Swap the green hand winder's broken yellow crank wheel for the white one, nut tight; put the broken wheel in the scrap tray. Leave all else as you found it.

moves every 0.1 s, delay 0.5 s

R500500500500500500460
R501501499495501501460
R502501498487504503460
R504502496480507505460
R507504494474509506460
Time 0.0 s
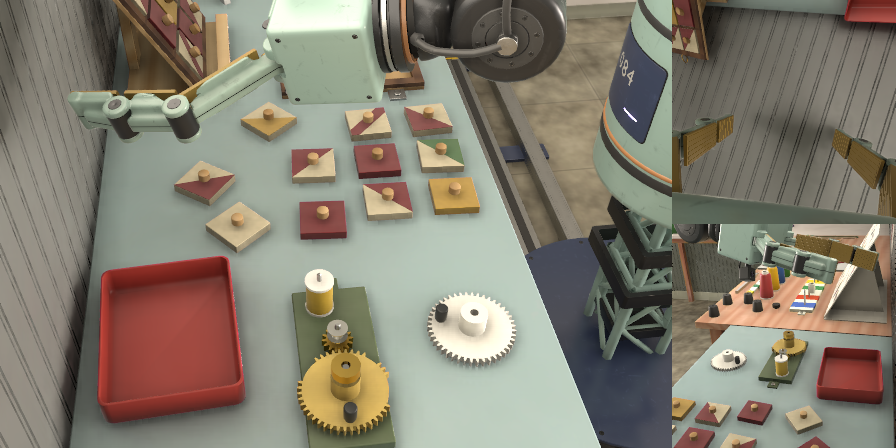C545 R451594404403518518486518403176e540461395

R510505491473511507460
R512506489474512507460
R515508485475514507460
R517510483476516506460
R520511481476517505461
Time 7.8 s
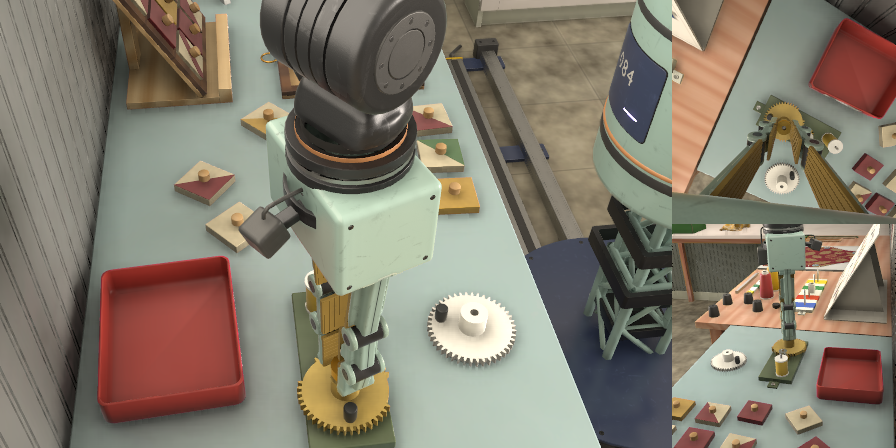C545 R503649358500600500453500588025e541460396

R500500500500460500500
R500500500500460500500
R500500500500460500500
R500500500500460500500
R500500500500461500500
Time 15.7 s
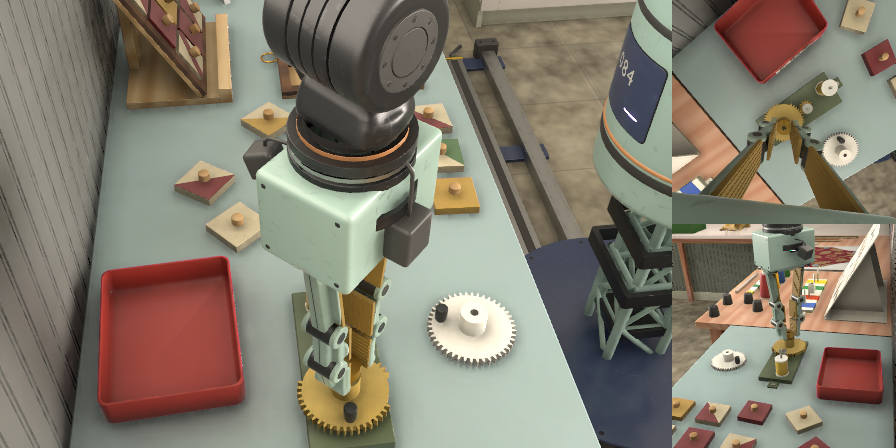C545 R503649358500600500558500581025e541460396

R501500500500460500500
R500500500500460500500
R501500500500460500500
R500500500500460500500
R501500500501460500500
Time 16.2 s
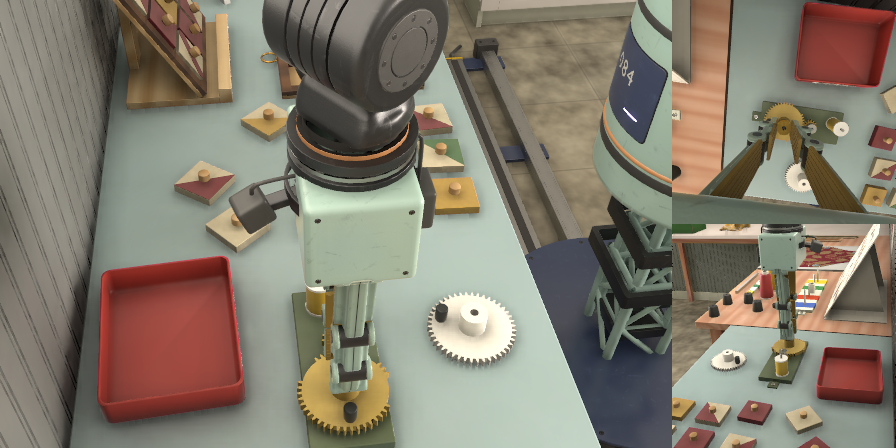C545 R503649358500600500478500597025e541459396

R500500501500461500500
R500500501500460500500
R500500501500460500500
R500500500501460500500
R500500500501460500500
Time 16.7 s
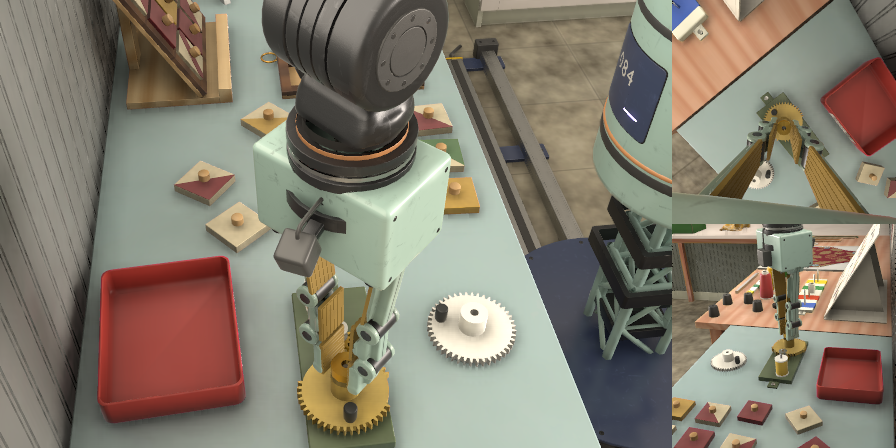C545 R503649358500600500420500560025e541459396

R500500500500460501500
R500500501500460500500
R500500501500460500500
R500500501500460501500
R500500500500460500500
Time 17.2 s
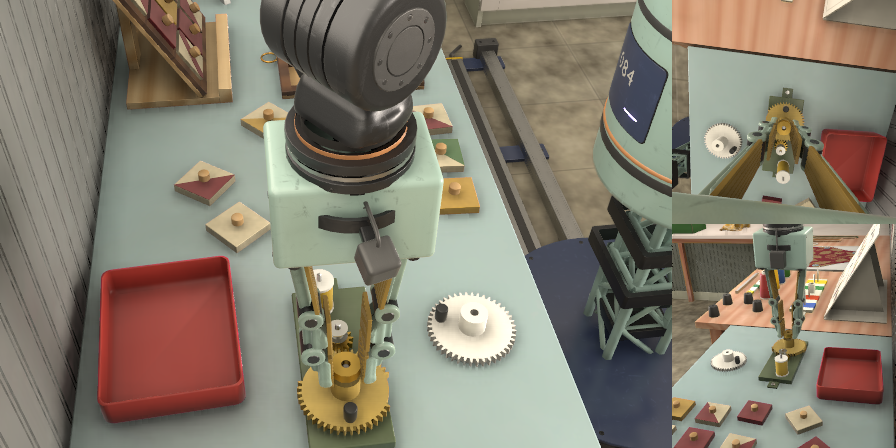C545 R503649358500600500402500480025e541460396

R500500500500460500500
R499500500500460500500
R499500500500461500500
R499500500500460501500
R500500500500460501500
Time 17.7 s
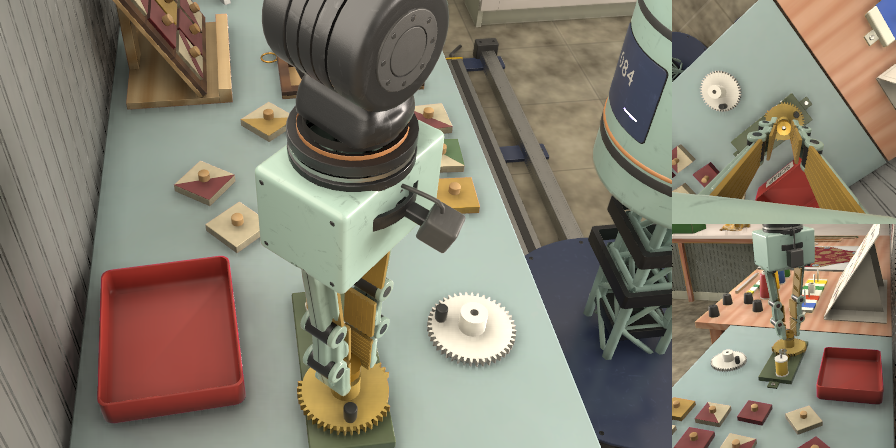C545 R503649358500600500444500417025e541459396

R500500500500466500510
R499500500500480500500
R499500500500492500500
hold
hold
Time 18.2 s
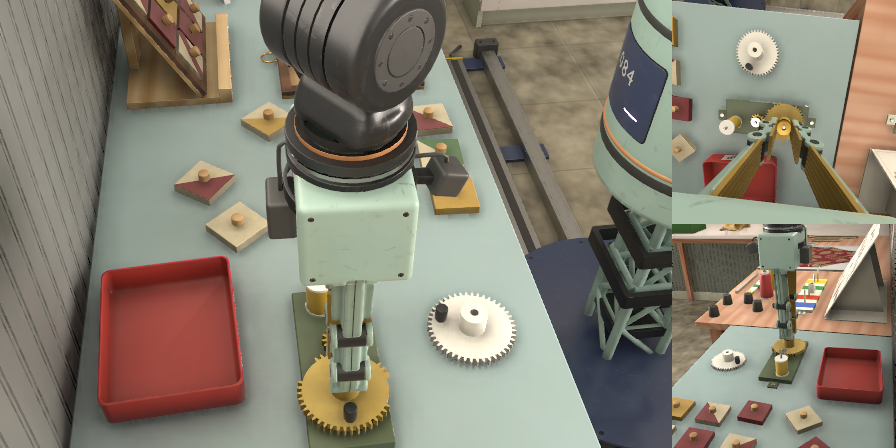C545 R503649358500600500517500401025e541459396

hold
hold
R500500500500517500500
R500500500500534500500
R500500500500541500500
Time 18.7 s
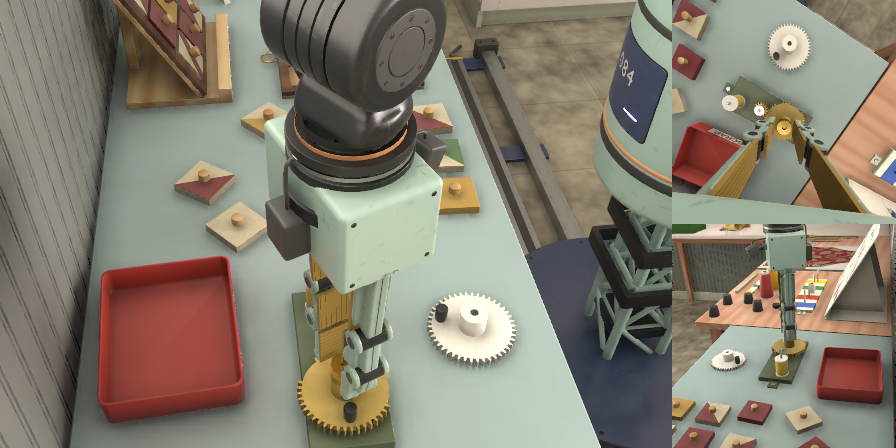C545 R503649358500600500550500413035e541459396

R500500500500540500500
R500500500500540500500
R500500500500540500500
R500500500500540500500
R500500500500539500500
R500500500500539500500
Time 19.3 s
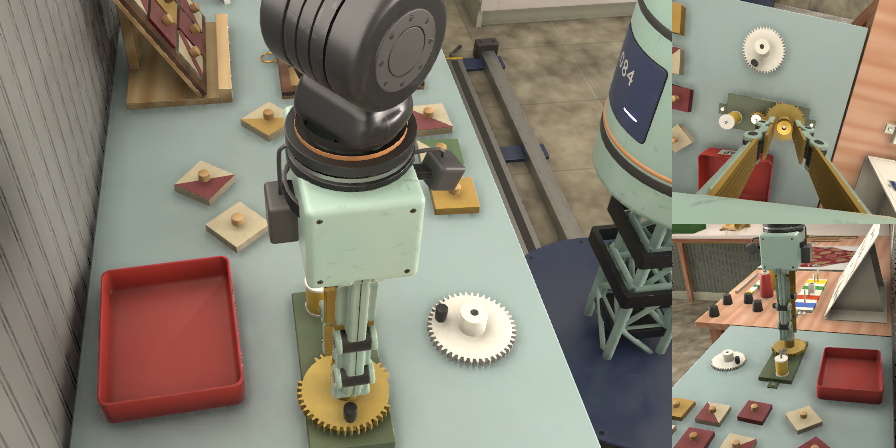C545 R503649358500600500518500402035e541459396

R500500500500540500500
R500500500500540500500
R501500500500540500500
R501500500500540500500
R500500500500539500500
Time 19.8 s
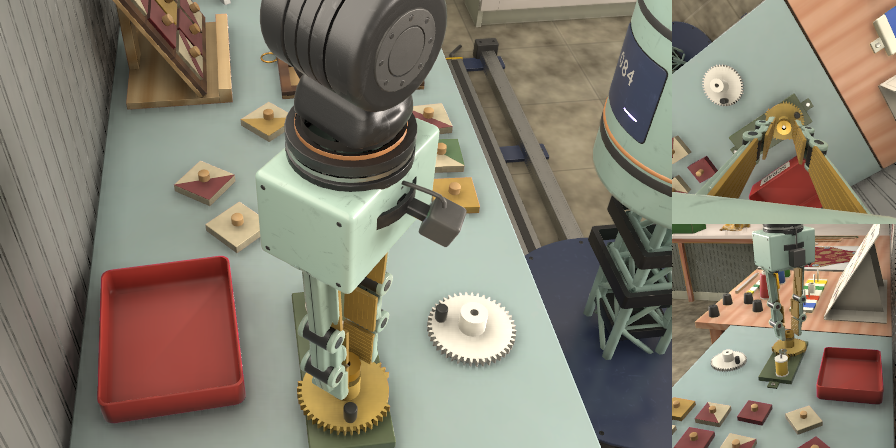C545 R503649358500600500438500421035e541459397

R500500500500539500500
R500500500500540500500
R500500500500540500500
R500500500500540500500
R500500500500540499500
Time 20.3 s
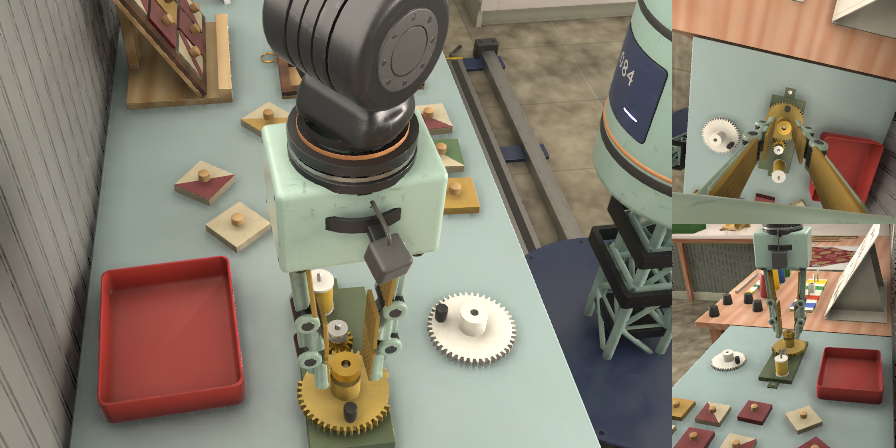C545 R503649358500600500402500479035e541459397

R500500500500539499500
R500500500500540500500
R500500500500540500500
R500500500500539500500
R500500500500539500500
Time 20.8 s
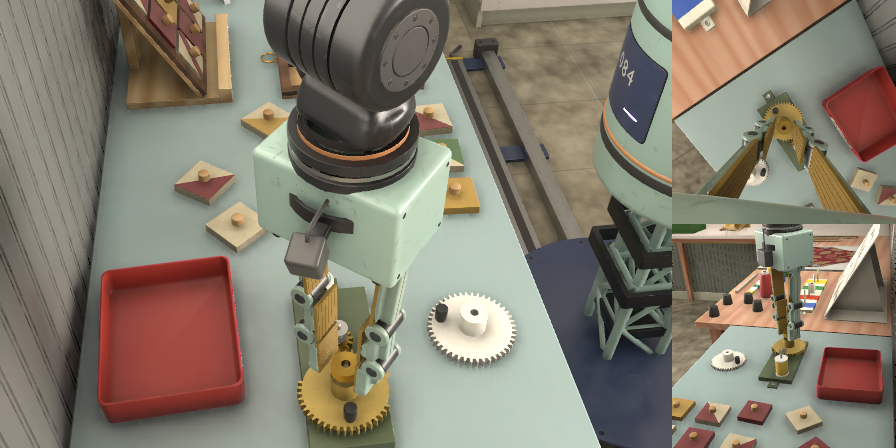C545 R503649358500600500420500559035e541459396

R500500499500540500500
R500500500500540500500
R500500500500539500500
R500500500500539500500
R500500500500540500500
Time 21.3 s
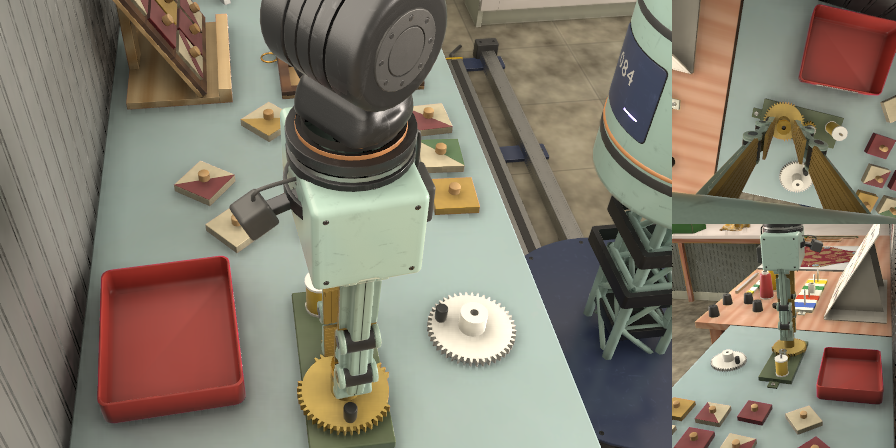C545 R503649358500600500483500599035e541459397

R500500500500540500500
R500500500500540500500
R500500500500540500500
R500500500500539500500
R500500500500539500500
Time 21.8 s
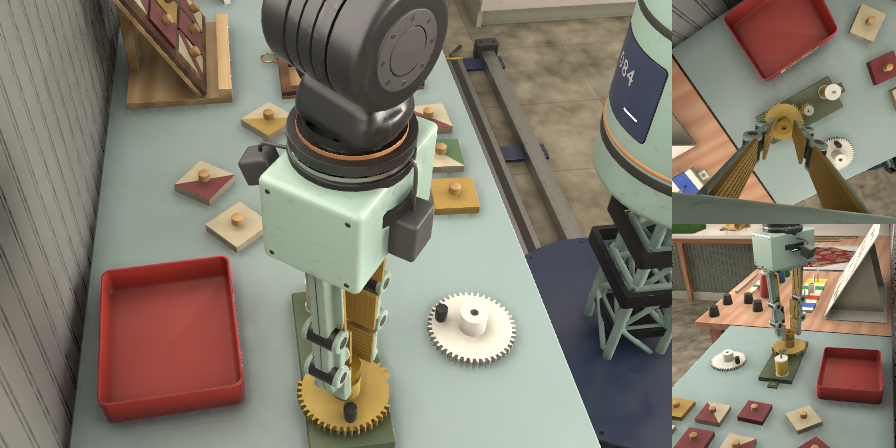C545 R503649358500600500556500583035e541459396

R500500500500540500500
R500500500500534500486
R500500500500520500500
R500500500500507500500
hold
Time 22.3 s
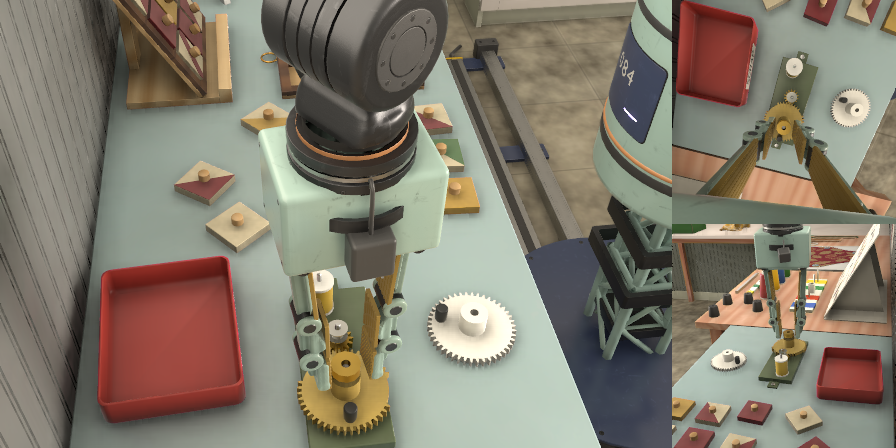C545 R503649358500600500598500520035e541459396

R500500500500500500500
hold
R500500500500500500495
hold
hold
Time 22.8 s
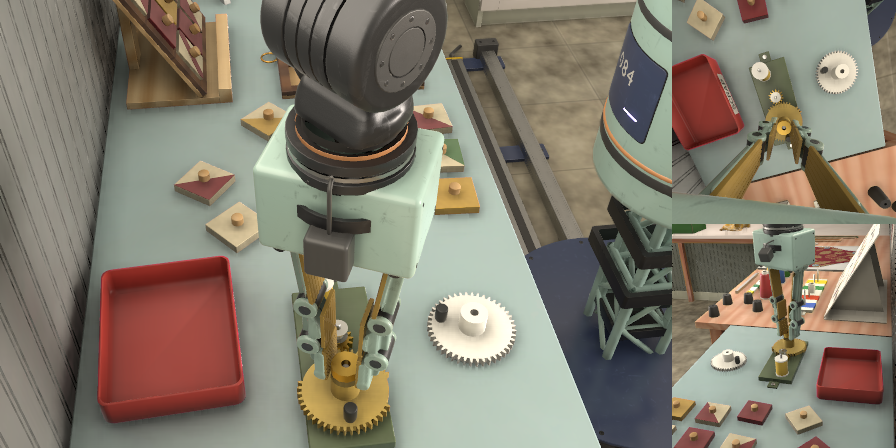C545 R503649358500600500596500471025e541460396

R500500500500483500500
R500499500500466500500
R500499500500460500500
R500499500500460500500
R500499500500460500500
R500499500500460500500
R500499500500461500500
R500499500500460500500
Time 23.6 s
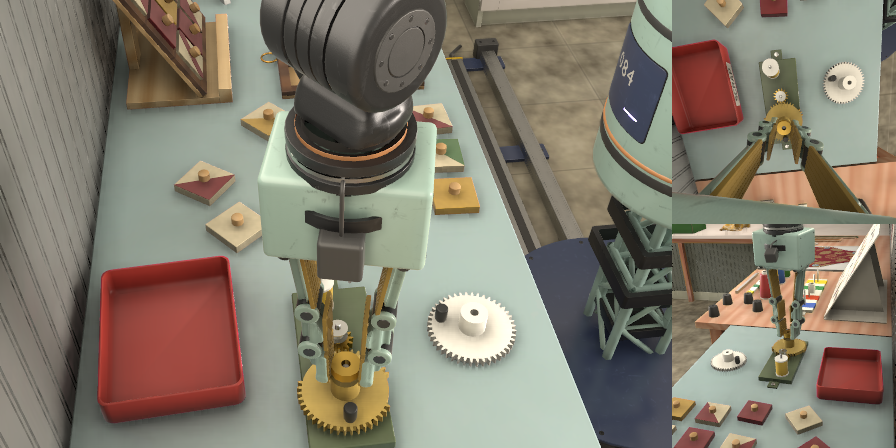C545 R503649358500600500600500496025e541460396

R500499500500460500500
R500499500500460500500
R500499500500460500500
R500499500500460500500
R500499500500461500500
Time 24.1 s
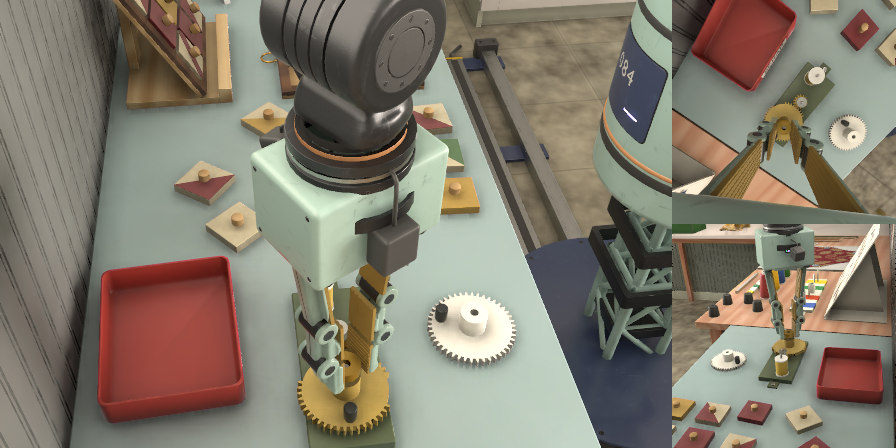C545 R503649358500600500574500567025e541460396

R500499500500460500500
R500499500500460500500
R500499500500461500500
R500499500500461500500
R500499500500460500500
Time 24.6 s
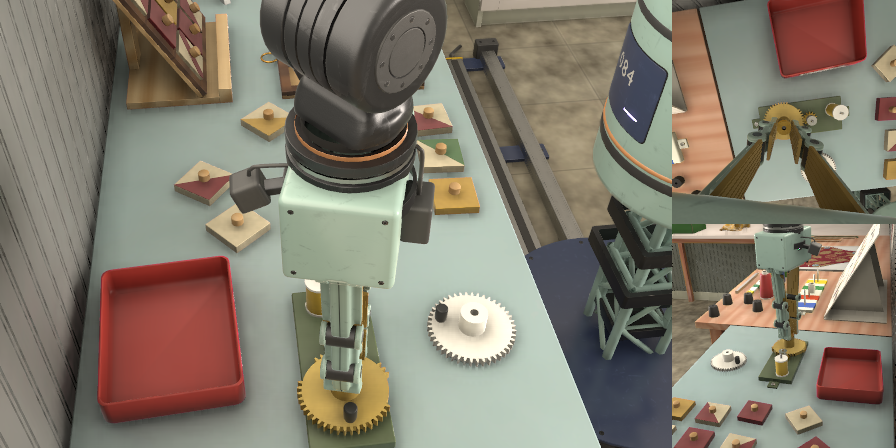C545 R503649358500600500507500600025e541460396

R500499500500460500500
R500499500500460500500
R500499500500460500500
R500499500500460500500
R500499500500460500500
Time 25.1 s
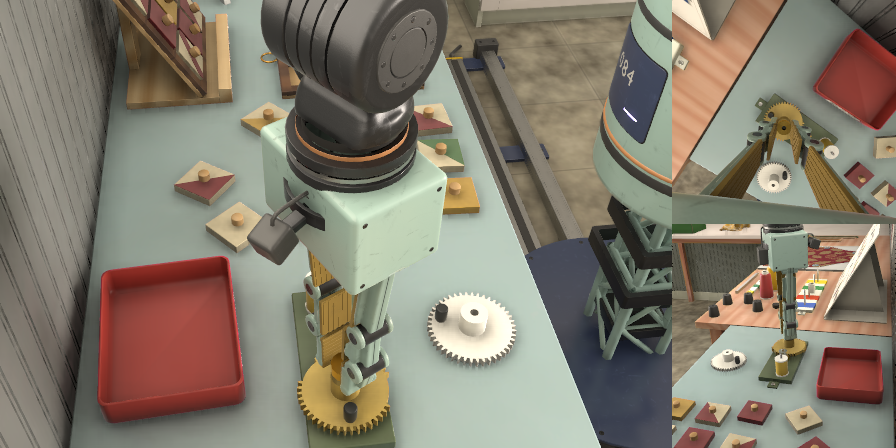C545 R503649358500600500436500577025e541459396

R500499500500461500500
R500499500500460500500
R500499500500460500500
R500499500500460500500
R500499500500460500500
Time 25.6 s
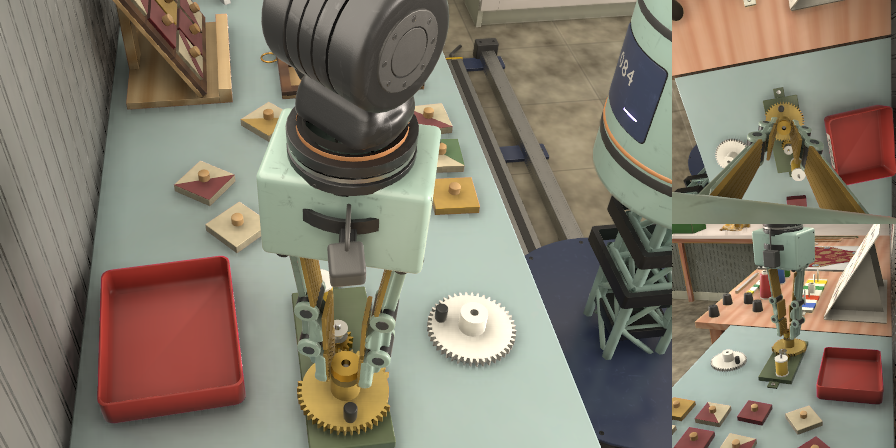C545 R503649358500600500400500510025e541459396

R500499500500460500500
R500499500500460500500
R500499500500460500500
R500499500500461500500
R500499500500460500500
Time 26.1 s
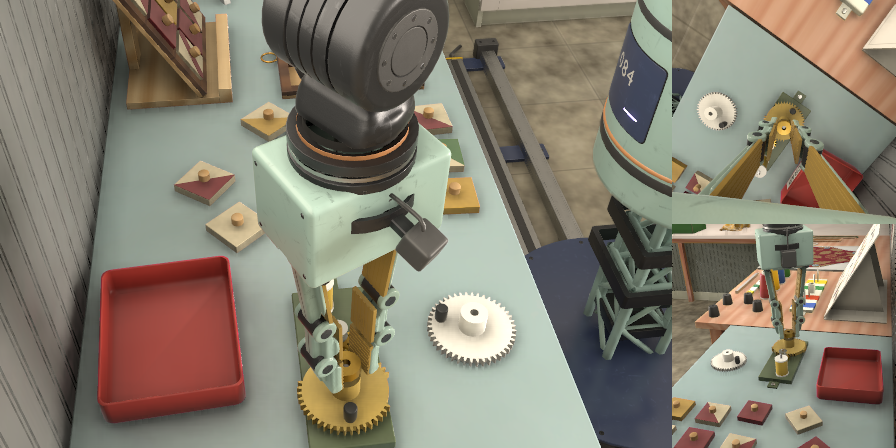C545 R503649358500600500421500438025e541459396

R500499500500460500500
R500499500500461500500
R500499500500466500510
R500499500500480500500
R500499500500492500500
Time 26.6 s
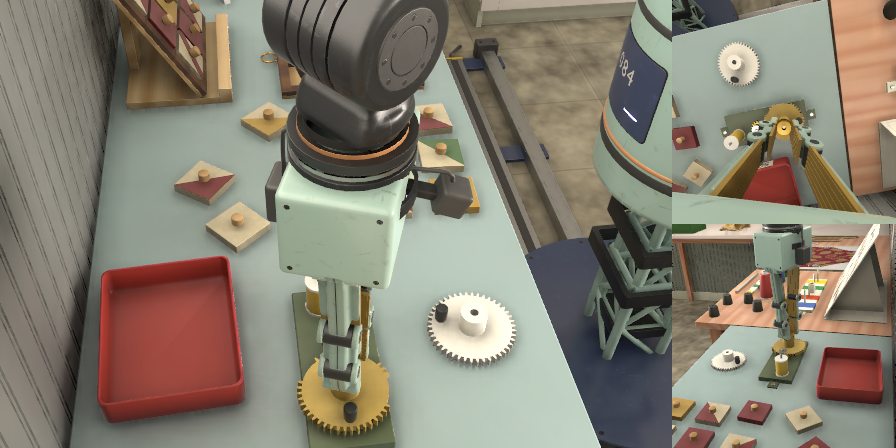C545 R503649358500600500486500401025e541459397

hold
hold
hold
hold
hold
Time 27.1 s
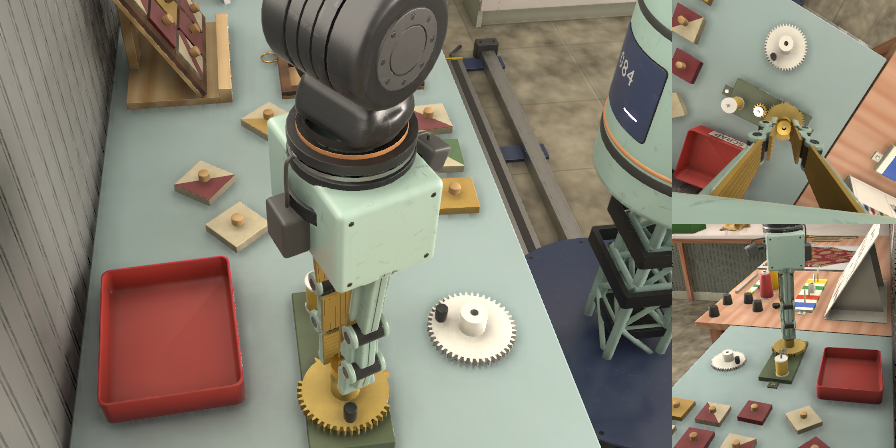C545 R503649358500600500548500412026e541459397

R500500500500518500500
R500500500500535500500
R500500500500541500500
R500500500500541500500
R500500500500541500500
R500500500500541500500
R500500500500540500500
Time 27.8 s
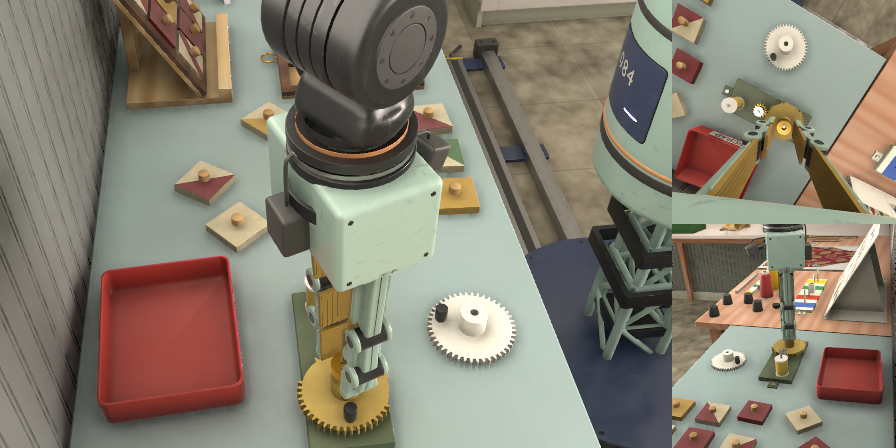C545 R503649358500600500540500408035e541459397

R500500500500540500500
R500500500500540500500
R500500500500541500500
R500500500500541500500
R500500500500540500500
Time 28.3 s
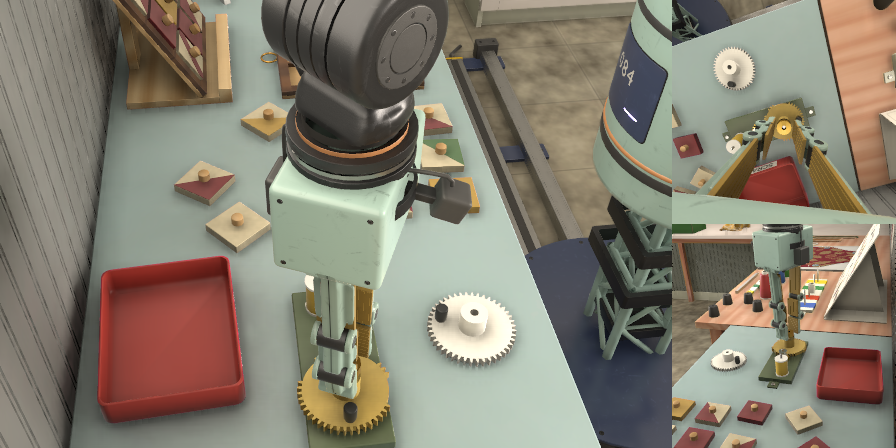C545 R503649358500600500470500404035e541459397

R500500500500540500500
R501500500500540499500
R501500500500540499500
R500500500500541500500
R499500500500541500500
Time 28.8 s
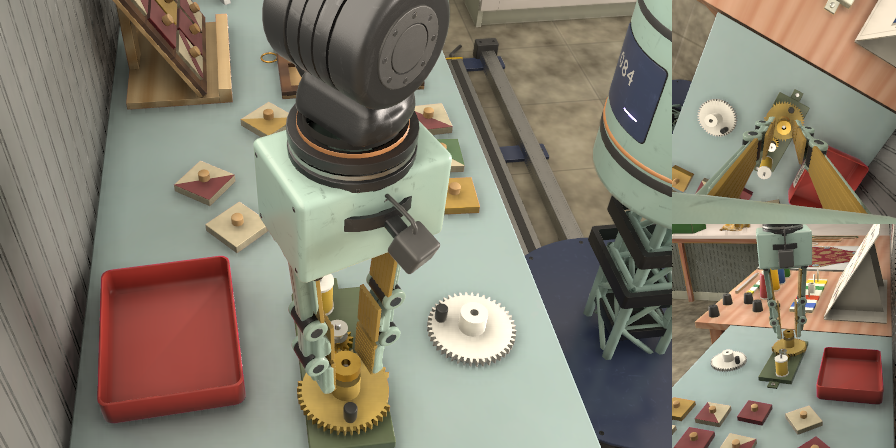C545 R503649358500600500408500460035e542459397

R500500500500540500500
R500500500500540500500
R500500500500541500500
R500500500500541500500
R500500500500540500500
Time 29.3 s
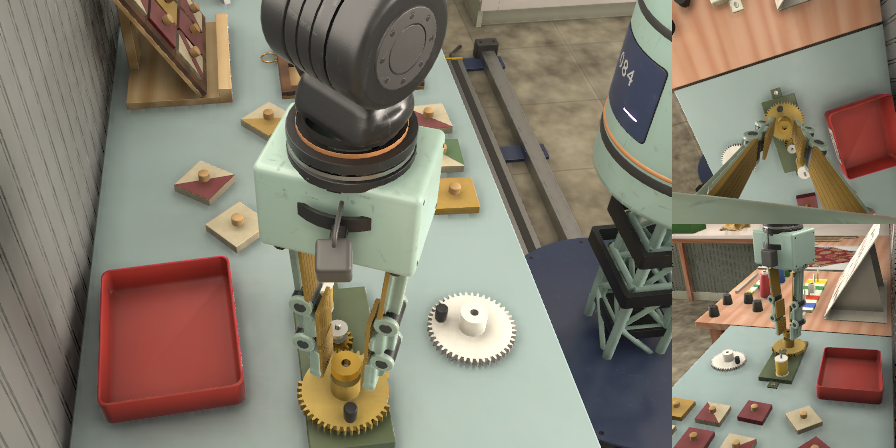C545 R503649358500600500404500529035e541459397

R500500500500540500500
R500500500500540500500
R500500500500540500500
R500500500500541500500
R500500500500541500500
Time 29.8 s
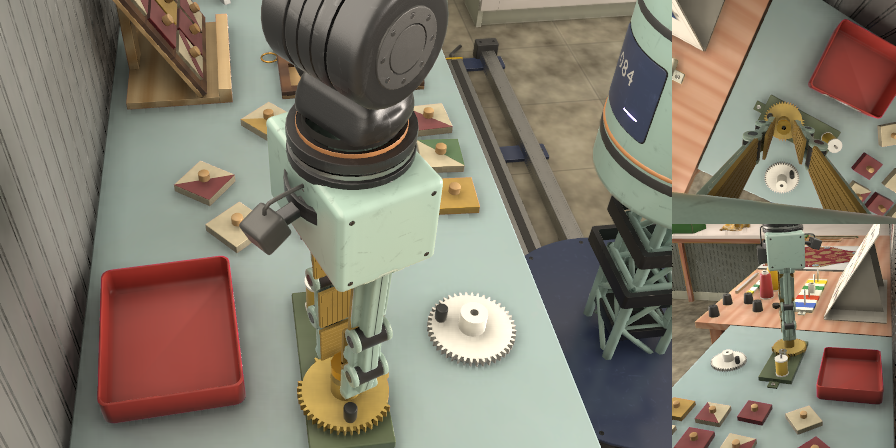C545 R503649358500600500453500588035e541459397

R500500500500541500500
R500500499500540500500
R500500499500537500486
R500500500500525500500
R500500500500511500500
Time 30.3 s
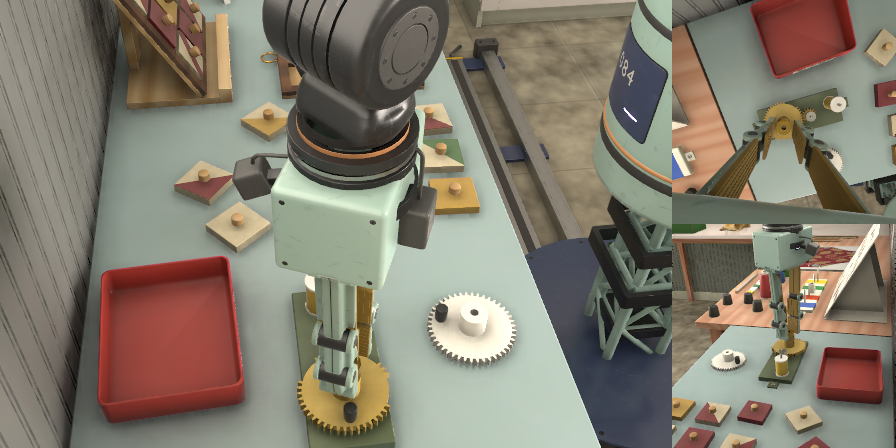C545 R503649358500600500528500596035e542459397

hold
hold
hold
R500500500500500500495
hold
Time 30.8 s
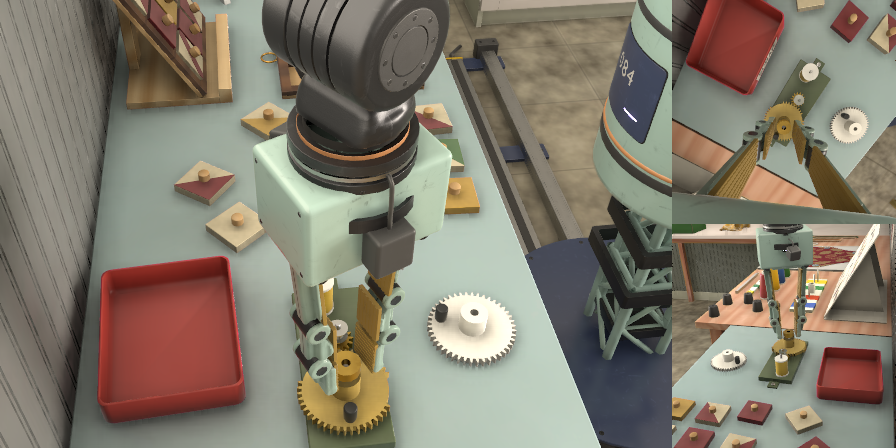C545 R503649358500600500587500550031e542459396

hold
R500500500500482500500
R500500500500465500500
R500500500500460500500
R500500500500460500500
R500500500500459500500
R500500500500459500500
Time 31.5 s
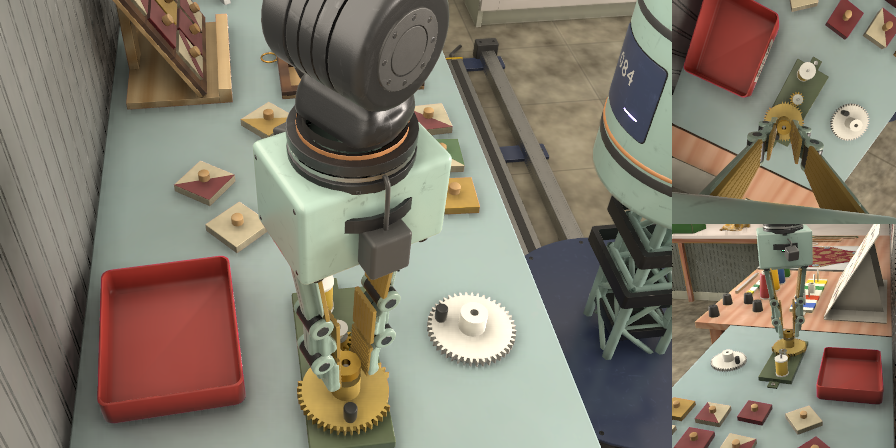C545 R503649358500600500586500551025e542459396

R500500500500460500500
R500500500500459500500
R500500500500459500500
R500500500500460500500
R500500500500460500500
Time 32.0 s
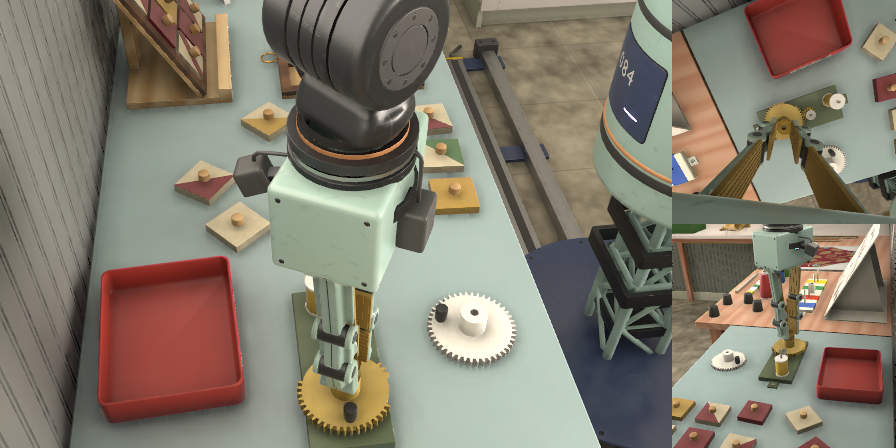C545 R503649358500600500526500597025e542459396

R500500500500459500500
R500500500500459500500
R500500500500460500500
R500500500500460500500
R500500500500459500500
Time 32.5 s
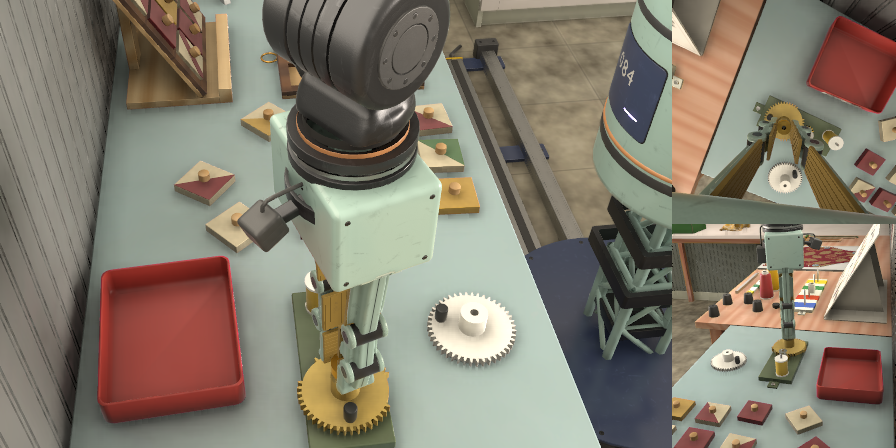C545 R503649358500600500450500587025e542459397

R500500500500459500500
R500500500500460500500
R500500500500460500500
R500500500500459500500
R500500500500459500500
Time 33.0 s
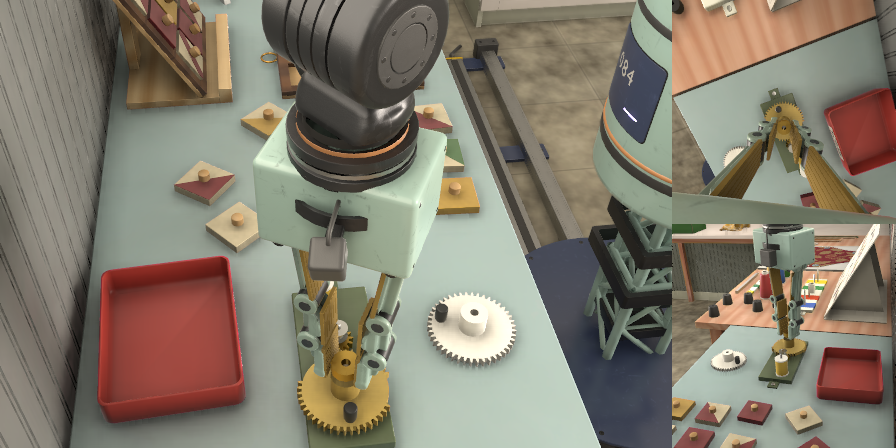C545 R503649358500600500406500534025e542459397

R500500500500459500500
R500500500500460500500
R500500500500460500500
R500500500500459500500
R500500500500459500500
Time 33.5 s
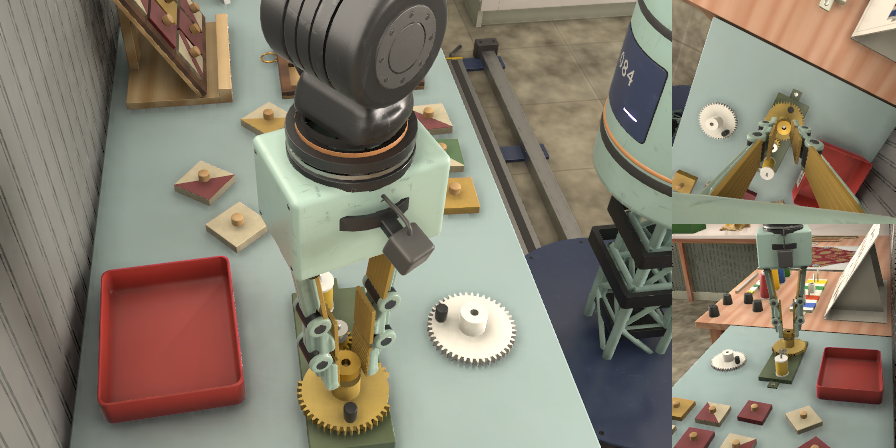C545 R503649358500600500409500458025e541459397

R500500500500459500500
R500500500500460500500
R500500500500460500500
R500500500500462500510
R500500500500475500500
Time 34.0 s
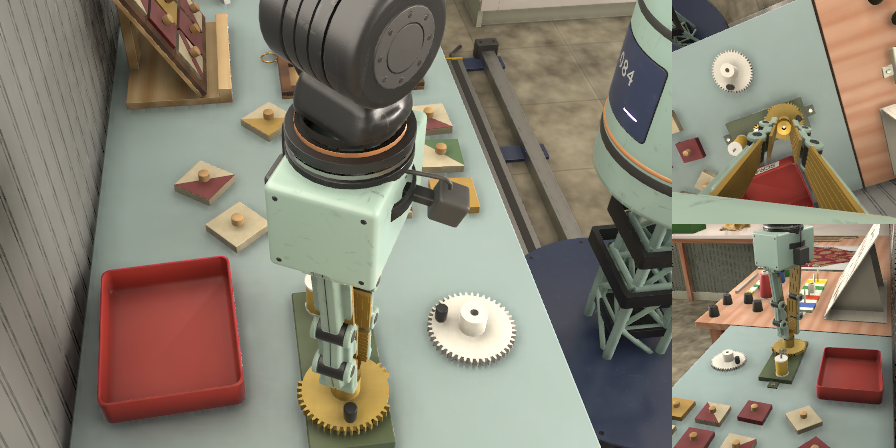C545 R503648358500600500473500404025e541459397

R500500500500489500500
hold
R500500500
hold
hold
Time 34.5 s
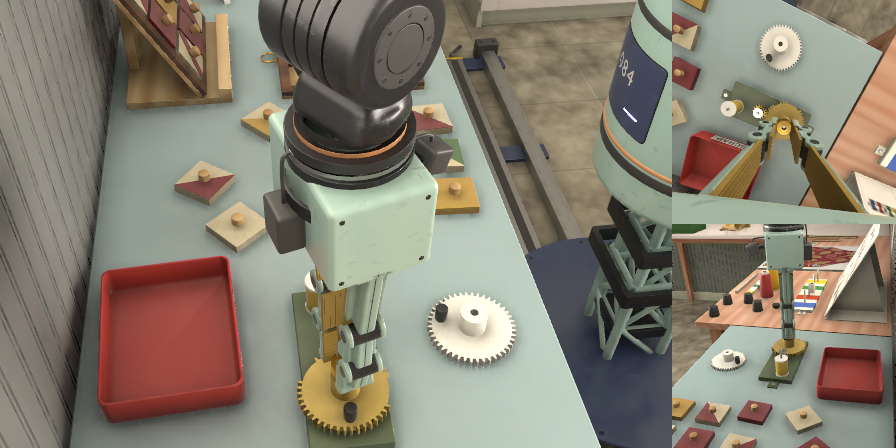C545 R503648358500600500540500408025e541459397

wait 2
R500500500500517500500
R500500500500535500500
R500500500500541500500
R500500500500541500500
R500500500500541500500
R500500500500541500500
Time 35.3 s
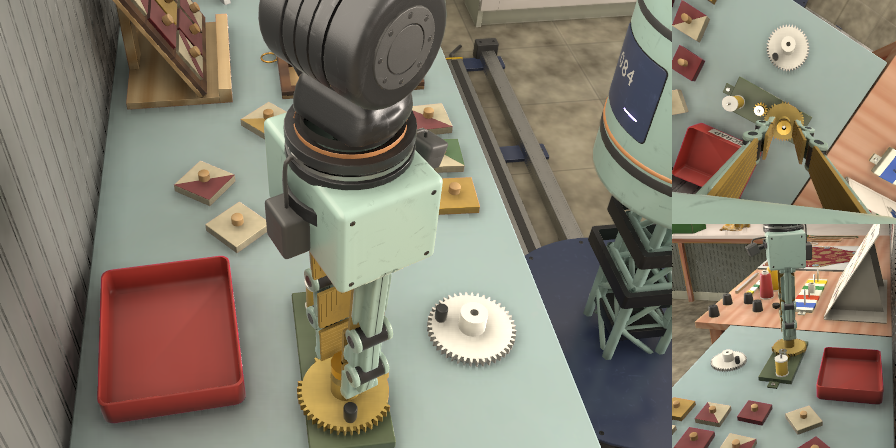C545 R503649358500600500549500413035e541459397

R500500500500540500500
R500500500500540500500
R500500500500541500500
R500500500501541500500
R500500500501541500500
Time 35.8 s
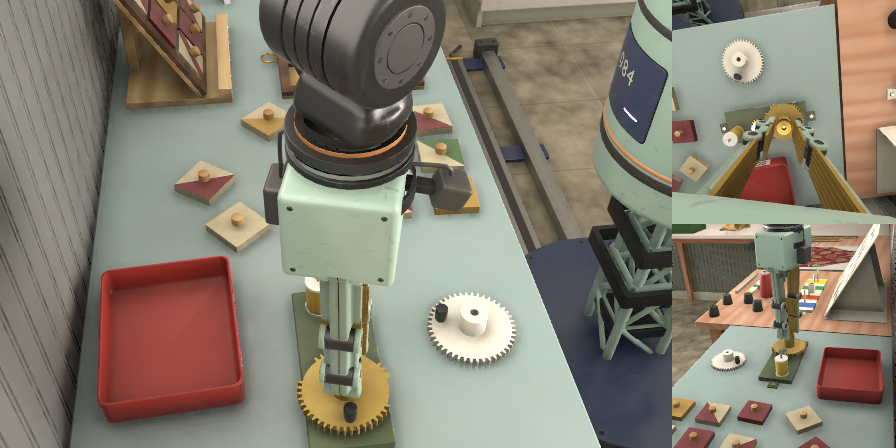C545 R503649358500600500478500403035e541459397

R500500500500541500500
R500500500500540500500
R500500500500541500500
R500500500500541500500
R500500500500541500500
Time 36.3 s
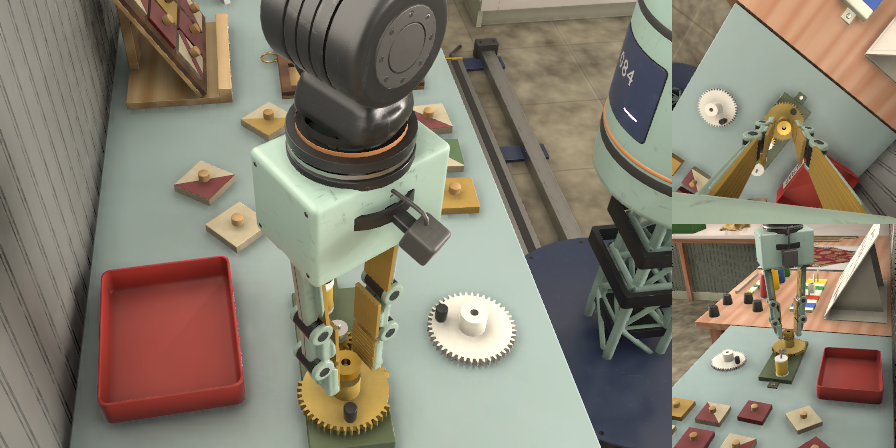C545 R503648358500600500415500447035e541459397

R500500500500540500500
R500500500500540500500
R500500500500541500500
R500500500500541500500
R500500500500541500500
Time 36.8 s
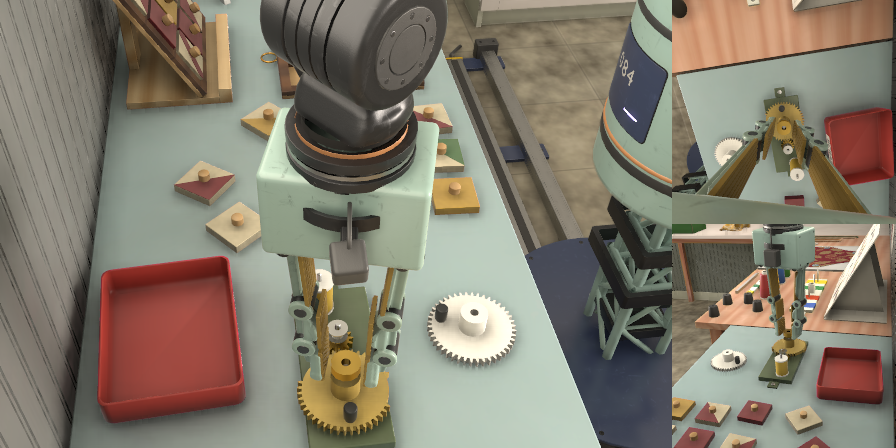C545 R503649358500600500403500522035e541459397

R500500500500540500500
R500500500500540500500
R500500500500541500500
R500500500500541500500
R500500500500541500500
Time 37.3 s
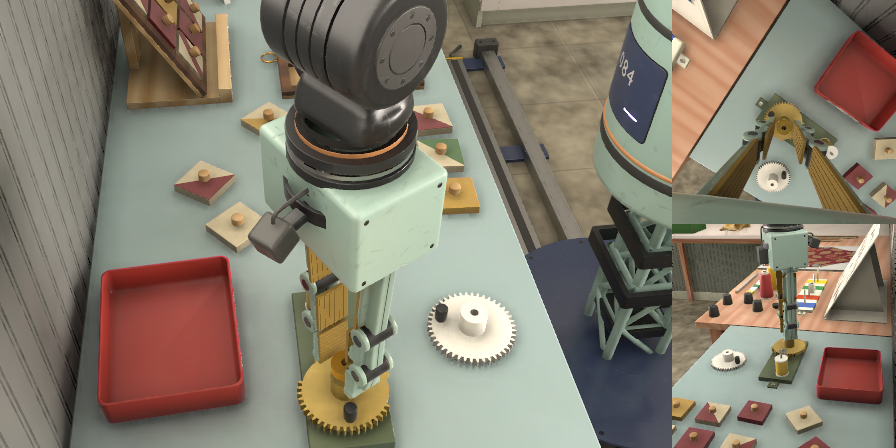C545 R503649358500600500447500585035e541459397

R500500500500540500500
R500500500500540500500
R500500500500541500500
R500500500500538500486
R500500500500525500500
